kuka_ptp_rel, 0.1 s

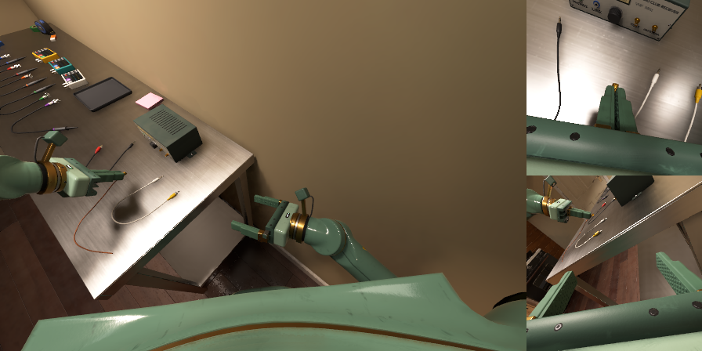R joints -6 23 -34 121 -126 32 -35, 342 12 873, 46 87 -19, 75 -50 -43, 110. L joints 5 71 -10 111 -115 56 -33, 472 368 903, 51 -38 -77, -60 -80 -1, 2. Torso joints 321. Head -6 57. Camera 141 -7 1344, 55 -6 -83, -10 -100 0

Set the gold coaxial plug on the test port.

R: PTP_REL {A1 -0.13, A2 0.03, A3 -0.01, A4 0.13, A5 -0.06, A6 -0.05, A7 -0.01}
L: PTP_REL {A1 5.55, A2 -2.94, A3 -3.92, A4 -1.64, A5 -2.61, A6 2.83, A7 -1.23}
L: GRIP(3.1)
